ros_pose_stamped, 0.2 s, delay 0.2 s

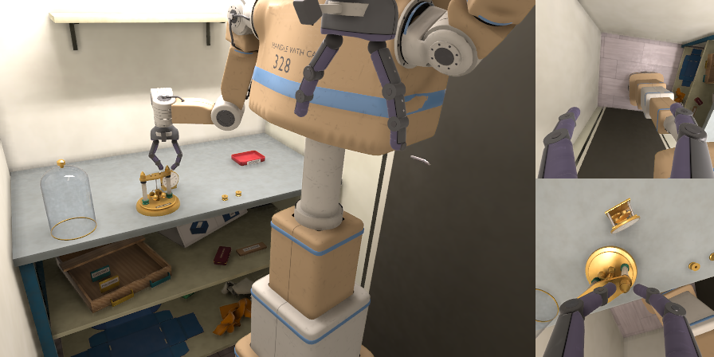R 138 -584 943, 0 0 -100, -85 53 0, 24, tips 0 -20 146, 0 20 147. L 332 308 1368, 0 0 -100, 0 -100 0, 126, tips 0 75 146, 0 -74 147. Base. Camera 706 600 1507, -59 -68 -43, -76 64 4
right_pose: {position: {x: 0.1382, y: -0.5837, z: 0.9433}, orientation: {x: -0.485, y: 0.875, z: 0.001, w: 0.003}}
right_gripper: {position: 0.0240}
right_thumb: {thumb_x: 0.0000, thumb_y: -0.0205, thumb_z: 0.1464}
right_index: {index_x: 0.0000, index_y: 0.0202, index_z: 0.1469}
left_pose: {position: {x: 0.3320, y: 0.3076, z: 1.3681}, orientation: {x: 1.000, y: 0.000, z: -0.001, w: 0.000}}
left_gripper: {position: 0.1261}
left_thumb: {thumb_x: 0.0000, thumb_y: 0.0745, thumb_z: 0.1460}
left_index: {index_x: 0.0000, index_y: -0.0740, index_z: 0.1466}
base: {forward: 0.0000, left: 0.0000, turn_left: 0.000}

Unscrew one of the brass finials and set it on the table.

right_pose: {position: {x: 0.1383, y: -0.5833, z: 0.9400}, orientation: {x: -0.152, y: 0.988, z: 0.003, w: 0.001}}
right_gripper: {position: 0.0242}
right_thumb: {thumb_x: 0.0000, thumb_y: -0.0209, thumb_z: 0.1464}
right_index: {index_x: 0.0000, index_y: 0.0203, index_z: 0.1469}
left_pose: {position: {x: 0.3319, y: 0.3073, z: 1.3682}, orientation: {x: 1.000, y: 0.000, z: -0.001, w: 0.000}}
base: {forward: -0.0002, left: -0.0002, turn_left: 0.000}
